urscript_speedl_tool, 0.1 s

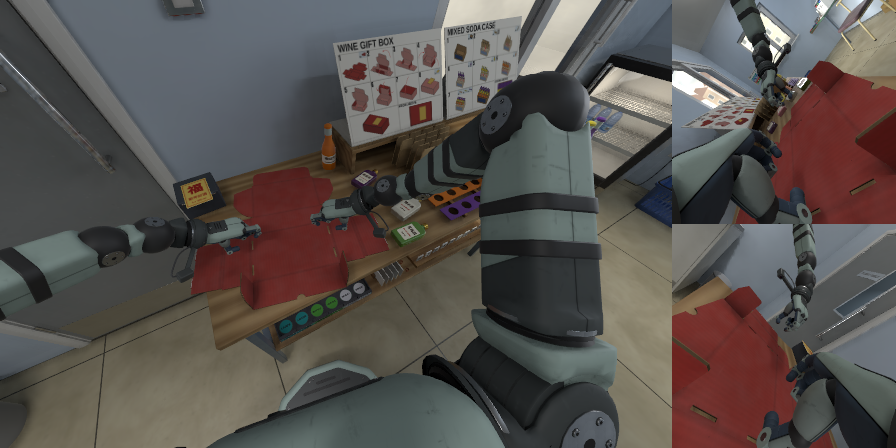R -24 494 375, -29 95 7, -96 -30 2, 28, tips 13 11 91, 13 67 91, 5 37 62, -9 34 55. L -229 495 323, 22 95 21, -82 30 -48, 29, tips 13 -11 91, 13 -68 91, 5 -37 63, -8 -33 55. Base. Camera 1369, 0 79 62, 100 0 0

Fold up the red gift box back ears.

speedl(in_tool([-0.200, -0.088, 0.060, 0.18, -0.10, -0.15]), a=5) # right
rq_move(167) # right
set_thumb([0.000, 0.000, 0.000]) # right
set_index([0.000, 0.000, 0.000]) # right
set_middle([0.000, 0.000, 0.000]) # right
set_ring([0.000, 0.000, 0.000]) # right
speedl(in_tool([-0.199, 0.085, 0.060, -0.15, -0.09, 0.17]), a=5) # left
rq_move(164) # left
set_thumb([0.000, 0.000, 0.000]) # left
set_index([0.000, 0.000, 0.000]) # left
set_middle([0.000, 0.000, 0.000]) # left
set_ring([0.000, 0.000, 0.000]) # left
set_base([0.000, 0.000, 0.00])
